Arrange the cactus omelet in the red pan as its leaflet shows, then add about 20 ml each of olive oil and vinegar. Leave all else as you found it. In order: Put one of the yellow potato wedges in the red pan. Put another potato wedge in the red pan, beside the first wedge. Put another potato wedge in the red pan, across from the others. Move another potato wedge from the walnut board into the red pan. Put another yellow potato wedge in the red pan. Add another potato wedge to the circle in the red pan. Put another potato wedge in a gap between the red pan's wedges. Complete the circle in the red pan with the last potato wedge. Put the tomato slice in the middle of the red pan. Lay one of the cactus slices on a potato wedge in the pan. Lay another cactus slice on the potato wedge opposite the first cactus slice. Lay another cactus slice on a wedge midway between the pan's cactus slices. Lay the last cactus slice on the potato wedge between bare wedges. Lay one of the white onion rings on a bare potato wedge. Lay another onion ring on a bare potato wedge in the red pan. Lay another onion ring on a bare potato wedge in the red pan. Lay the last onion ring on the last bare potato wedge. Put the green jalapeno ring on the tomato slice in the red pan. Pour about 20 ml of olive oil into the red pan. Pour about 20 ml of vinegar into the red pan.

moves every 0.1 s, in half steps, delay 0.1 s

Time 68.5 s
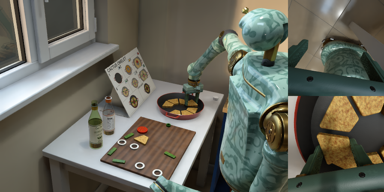C528 R578723647500600500407500464055e607610614 L521741438499600500504500600110e592690420

R501516498500500500510
R501506498500500500509
R500500500
hold
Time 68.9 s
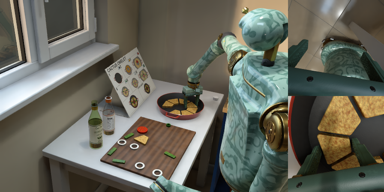C528 R578725647500600499407500464064e607612614 L521741438499600500504500600110e592690420

R500496500
R500482500
R498464496
R486456480500496500500
R469458460500492500503
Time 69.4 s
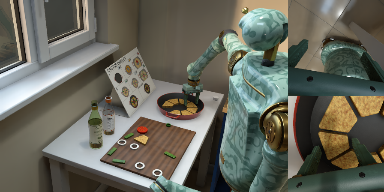C528 R576718645500600500407500463064e609606614 L521741438499600500504500600110e592690420

R452464437500490500500
R439472421498488499500
R434480414498486499500
R433484413499484502500e496512502
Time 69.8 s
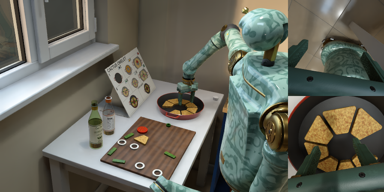C528 R564712629501600500411500455067e608601613 L521741438499600500504500600110e592690420

R433488413499486502500
R433490413500486500500
R433492410500486500500
R433494413500486500500
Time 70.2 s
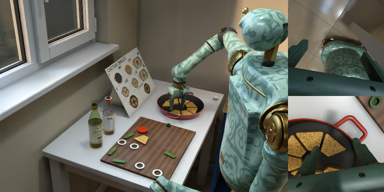C528 R549710610500600500417500445067e605608614 L521741438499600500504500600110e592690420

R433496413499486502500
R433496413499486502500
R433498413500486500500
R431500411500486500500
